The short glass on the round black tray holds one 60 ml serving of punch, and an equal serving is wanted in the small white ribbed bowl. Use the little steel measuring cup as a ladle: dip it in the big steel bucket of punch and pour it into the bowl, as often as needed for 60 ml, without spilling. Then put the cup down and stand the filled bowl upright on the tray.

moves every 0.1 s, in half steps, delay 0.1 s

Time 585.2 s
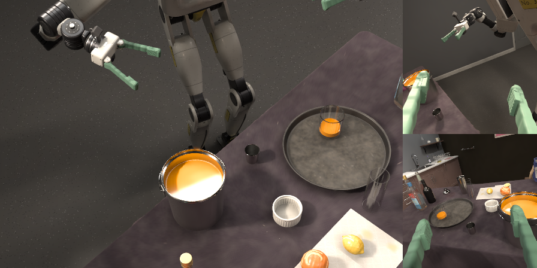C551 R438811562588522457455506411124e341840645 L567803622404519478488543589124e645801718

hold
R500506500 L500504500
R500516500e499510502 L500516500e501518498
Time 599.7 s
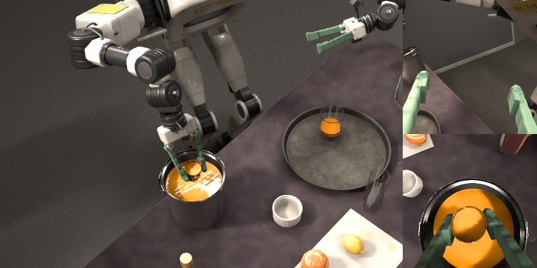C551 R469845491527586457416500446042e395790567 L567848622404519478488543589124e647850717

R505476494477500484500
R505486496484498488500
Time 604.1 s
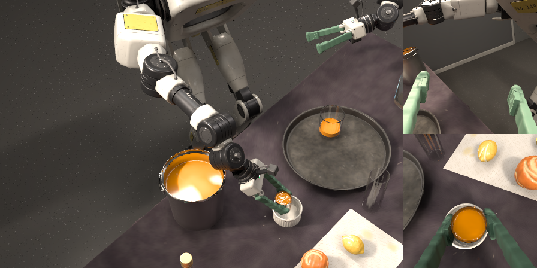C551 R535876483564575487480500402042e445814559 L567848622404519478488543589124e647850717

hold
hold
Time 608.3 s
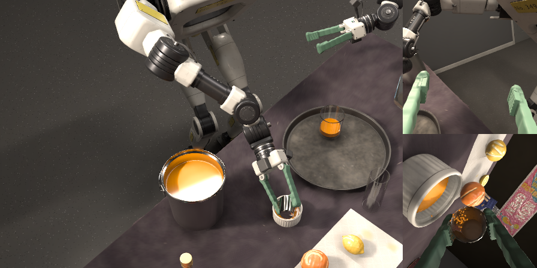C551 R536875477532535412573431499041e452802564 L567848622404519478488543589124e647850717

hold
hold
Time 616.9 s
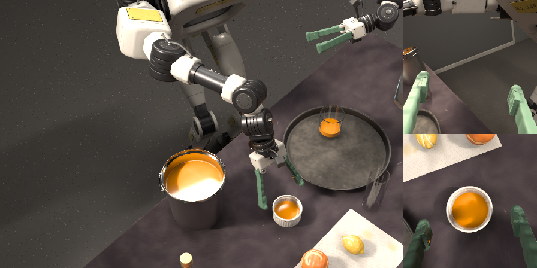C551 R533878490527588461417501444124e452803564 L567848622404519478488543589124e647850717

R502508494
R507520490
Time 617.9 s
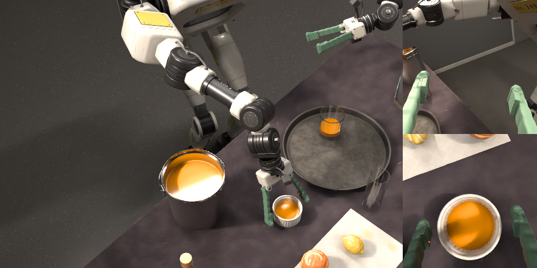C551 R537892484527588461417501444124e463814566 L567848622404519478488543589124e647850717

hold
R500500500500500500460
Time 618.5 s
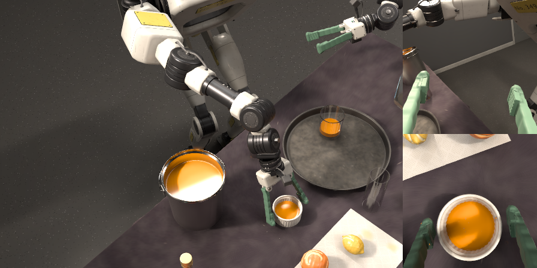C551 R537892484527588461417500444106e463814566 L567848622404519478488543589124e647850717

hold
hold
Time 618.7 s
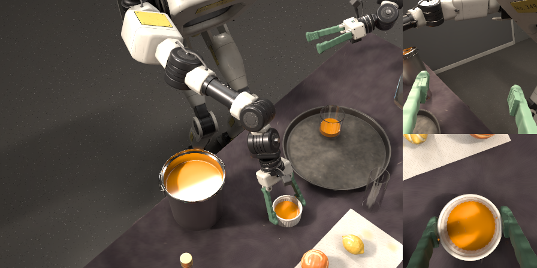C551 R537892484527588461417500444091e463814566 L567848622404519478488543589124e647850717

hold
hold
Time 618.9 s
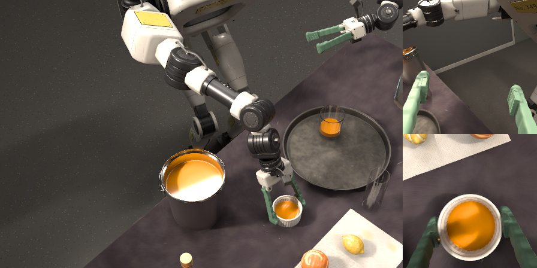C551 R537892484527588461417500444091e463814566 L567848622404519478488543589124e647850717

hold
R500494500
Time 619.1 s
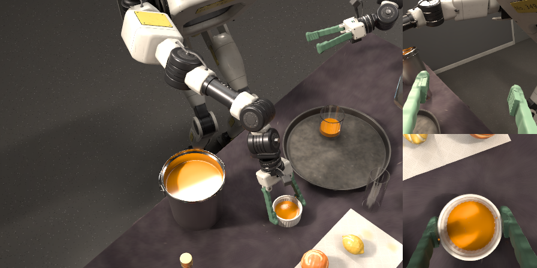C551 R537892484527588461417500444091e463814566 L567848622404519478488543589124e647850717

R500486500
R503470502500498500500
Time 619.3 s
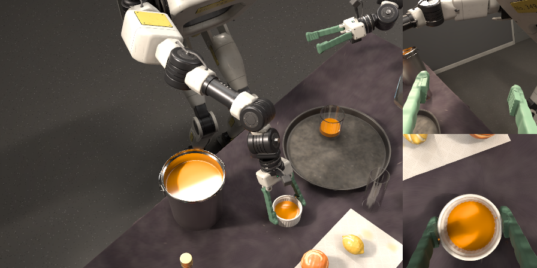C551 R537892484527588461417500444091e463814566 L567848622404519478488543589124e647850717

R506456509500494500500
R515452521500490500500
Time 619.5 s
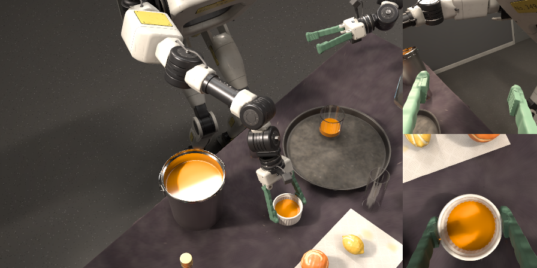C551 R537888484528588461418500443091e463813566 L567848622404519478488543589124e647850717

R524458532500486500500
R538474547500484500500
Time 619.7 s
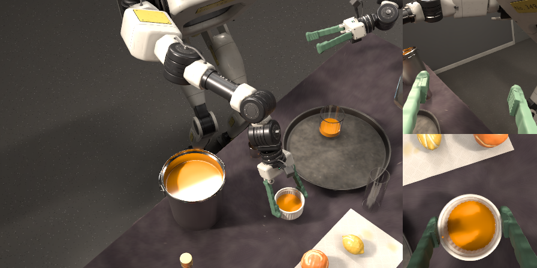C551 R539884487529588462421500439091e462810566 L567847622404519478488543589124e647850717

R546486560500484500500
R556494573500482500500
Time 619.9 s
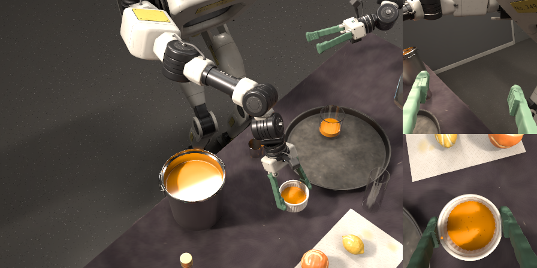C551 R543881492532588464424500435091e462807566 L567848622404519478488543589124e647850717

R561496579500482500500
R565498584501482498500
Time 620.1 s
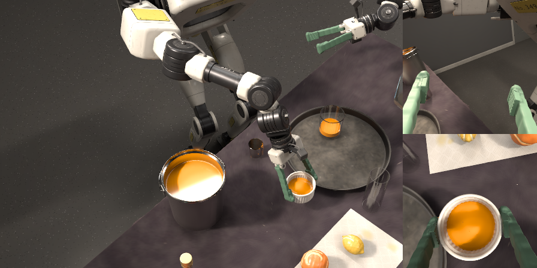C551 R550881500534588466429500430091e461805567 L567848622404519478488543589124e647850717

R564500583500482500500
R559500579500482500500
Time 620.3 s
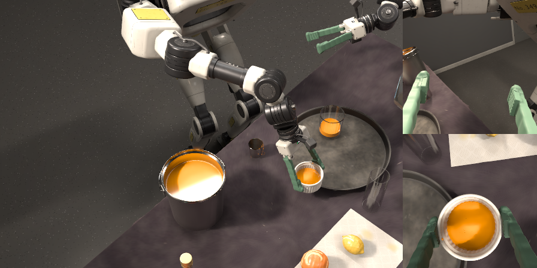C551 R557881509536587468433500425091e463805568 L567848622404519478488543589124e647850717

R555502574503482500500
R547510561503482500500
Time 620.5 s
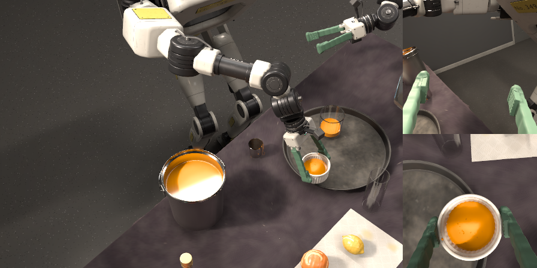C551 R563881518538588470439500421091e465804569 L567848622404519478488543589124e647850717

R537520549500484500500e517502510
R525522533500488500500
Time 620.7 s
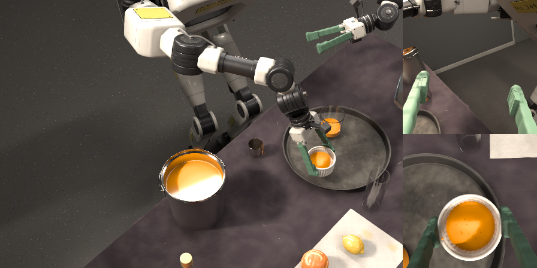C551 R568883524540588473444500417091e468805570 L567848622404519478488543589124e647850717

R513514519
R506506509501496498500
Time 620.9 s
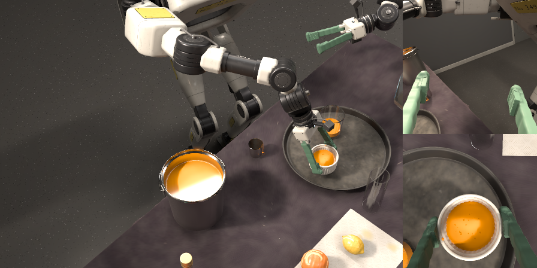C551 R570885527541588475447500415091e469805571 L567848622404519478488543589124e647850717

hold
hold
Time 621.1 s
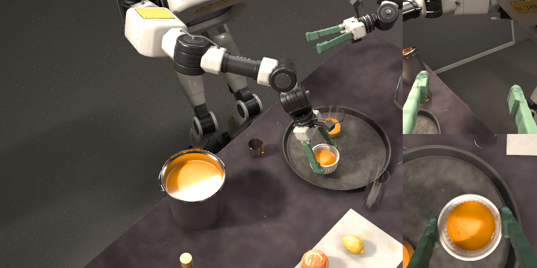C551 R570886527541588475448501415091e470805571 L567848622404519478488543589124e647850717

hold
R502506501
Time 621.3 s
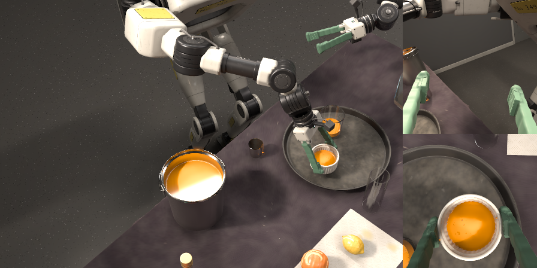C551 R570886527541588476448501415091e469806571 L567848622404519478488543589124e647850717

R503514502
R504520505
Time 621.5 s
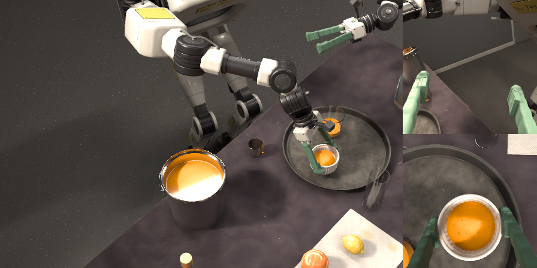C551 R571887528541588476448501415091e469806571 L567848622404519478488543589124e647850717

R504520505
R504516505
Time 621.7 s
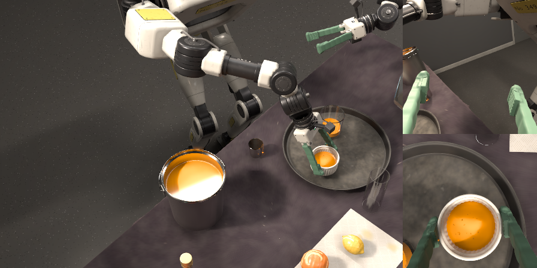C551 R571889528541588475448501415091e470807571 L567848622404519478488543589124e647850717

R502512504498500499523
hold
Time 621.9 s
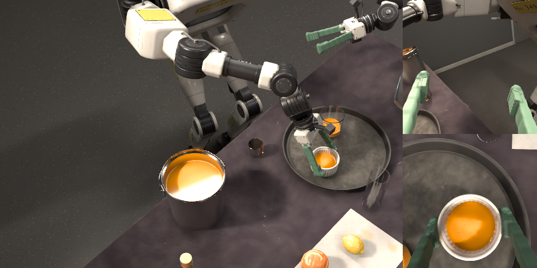C551 R572891528541588475448501415091e470808571 L567848622404519478488543589124e647850717

hold
hold
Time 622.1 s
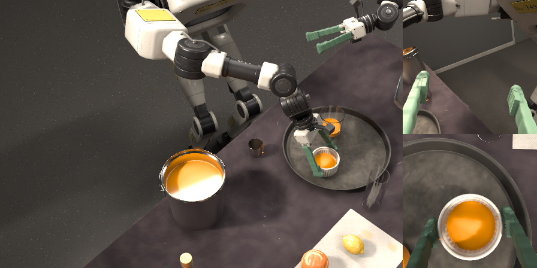C551 R572891529542587475448500415103e470809570 L567847622404519478488543589124e647850717

R500502500
hold
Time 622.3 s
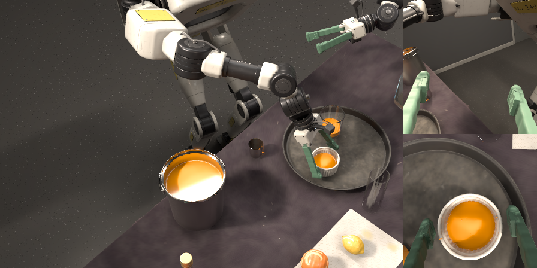C551 R572891529542587475448500415114e470809570 L567848622404519478488543589124e647850717

hold
hold
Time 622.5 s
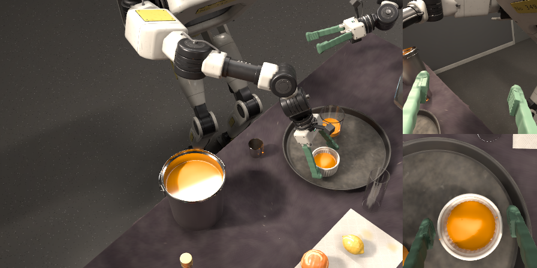C551 R572891529542587475448500415114e470809570 L567848622404519478488543589124e647850717

R496492502
R492482504
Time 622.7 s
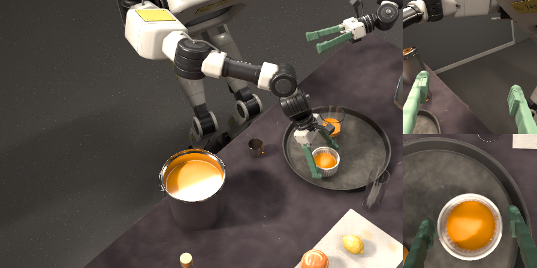C551 R571891529542587475448500415114e470809570 L567848622404519478488543589124e647850717

R487464508
R481450513
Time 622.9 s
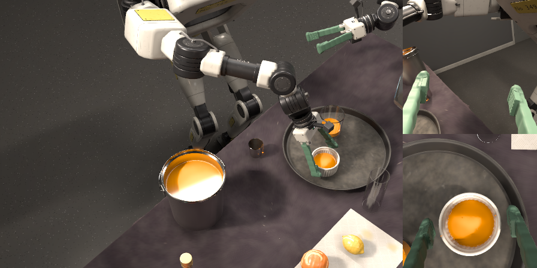C551 R570889529542587475448500415114e469808570 L567848622404519478488543589124e647850717

R475432514
R475424514
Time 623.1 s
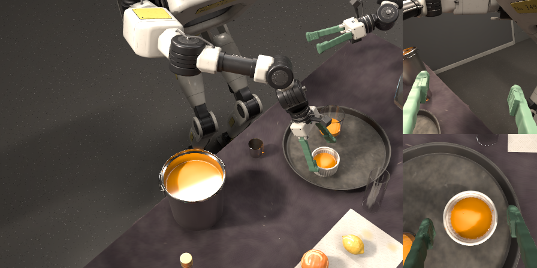C551 R568883531542587475448500415114e466804569 L567848622404519478488543589124e647850717

R479422512
R483428510
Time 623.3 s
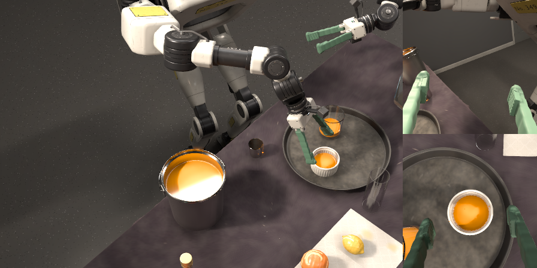C551 R566874532542587474448500415114e462799569 L567848622404519478488543589124e647850717

R490446507
R494468505
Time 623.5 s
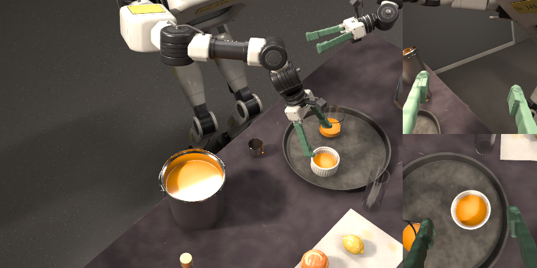C551 R564867533542587474448500415114e460794570 L567848622404519478488543589124e647850717

R498486503
hold
